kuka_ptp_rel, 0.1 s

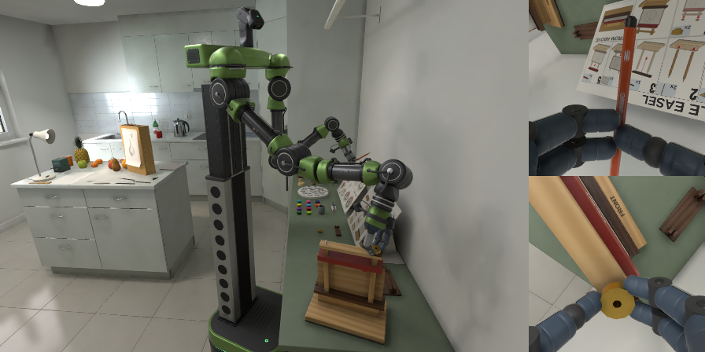R joints 12 48 50 -28 -107 -88, 685 -371 1125, -2 23 -97, 39 90 21, 17, tips 0 -19 145, 12 14 146, -12 16 146. L joints 25 -8 137 0 -95 -99, 467 301 1194, 58 -43 -69, 10 88 -47, 0, tips 0 7 128, 12 -7 130, -12 -7 130. Torso joints 829. Base. Camera 773 -1192 1618, -47 83 -32, 88 48 -3

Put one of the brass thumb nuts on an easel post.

R: PTP_REL {A1 0.02, A2 0.35, A3 -0.68, A4 0.16, A5 -0.40, A6 1.16}
R: GRIP(2.6)
L: PTP_REL {A1 0.04, A2 -0.04, A3 0.06, A4 0.03, A5 -0.01, A6 -0.02}
